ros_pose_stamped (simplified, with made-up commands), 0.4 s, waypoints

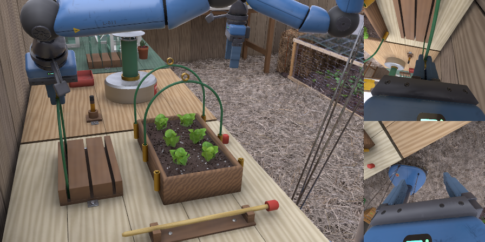R 408 -205 181, 5 1 -100, 34 -94 1, 94. L 703 353 214, 30 -42 -86, 82 57 0, 8. Base. Camera 203 1004 522, 27 -86 -43, -95 -30 1
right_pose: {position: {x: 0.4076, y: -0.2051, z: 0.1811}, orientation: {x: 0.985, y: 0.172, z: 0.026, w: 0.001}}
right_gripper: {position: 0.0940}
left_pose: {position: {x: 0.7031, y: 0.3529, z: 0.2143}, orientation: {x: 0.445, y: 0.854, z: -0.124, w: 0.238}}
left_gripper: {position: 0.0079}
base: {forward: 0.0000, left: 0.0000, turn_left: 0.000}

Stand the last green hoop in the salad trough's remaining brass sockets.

right_pose: {position: {x: 0.4076, y: -0.2052, z: 0.1810}, orientation: {x: 0.985, y: 0.172, z: 0.026, w: 0.001}}
left_pose: {position: {x: 0.6902, y: 0.3489, z: 0.2758}, orientation: {x: 0.423, y: 0.866, z: -0.117, w: 0.241}}
left_gripper: {position: 0.0000}
base: {forward: 0.0000, left: -0.0001, turn_left: 0.000}
